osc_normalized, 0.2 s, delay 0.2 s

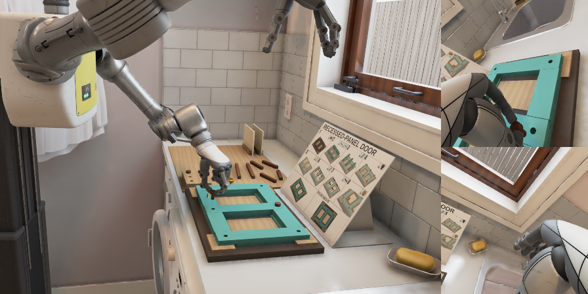R 626 -318 527, 0 0 -100, 99 -11 0, 104, tips 9 -10 133, 25 112 135, 7 113 135, -11 113 131. L 486 -30 91, -1 1 -100, -80 60 1, 4, tips 18 -37 122, 18 -66 123, 7 -48 68, -11 -46 61. Base. Camera 423 -1147 560, 7 96 -28, 100 -6 5

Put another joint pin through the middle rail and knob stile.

[-0.001, 0.005, 0.002, 0.000, 0.000, 0.000, -1.00, 0.000, 0.000, 0.000, 0.000, 0.000, 0.000, 0.000, 0.000, 0.000, 0.000, 0.000, 0.000, -0.001, 0.002, -0.021, 0.000, 0.000, 0.000, 1.00, 0.000, 0.000, 0.000, 0.000, 0.000, 0.000, 0.000, 0.000, 0.000, 0.000, 0.000, 0.000, 0.000, 0.000, 0.000]
